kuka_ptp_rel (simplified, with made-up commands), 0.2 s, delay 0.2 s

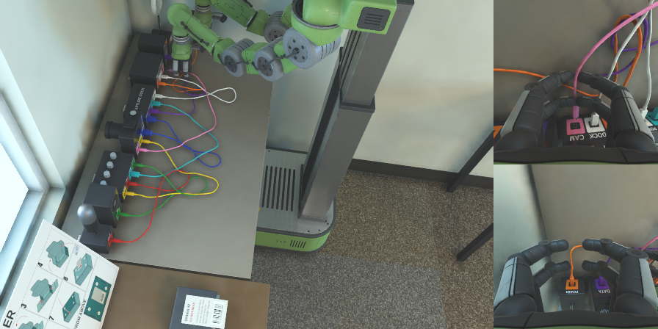R joints 10 -8 31 93 113 156 13, 444 -262 75, 0 0 -100, 0 100 0, 17, tips 18 -17 131, 18 17 130, -18 17 131, -18 -16 131. L joints -39 36 7 49 135 121 87, 495 -122 25, -4 12 -99, 1 99 12, 3, tips 19 8 140, 18 -11 147, -18 -8 130, -18 8 130. Torso joints 707. Base. Camera 203 1159 1337, 0 -57 -82, -99 -11 8

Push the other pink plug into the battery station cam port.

R: GRIP(17.7)
L: PTP_REL {A1 0.42, A2 1.68, A3 -1.07, A4 -1.63, A5 0.87, A6 -1.59, A7 0.54}
L: GRIP(2.7)
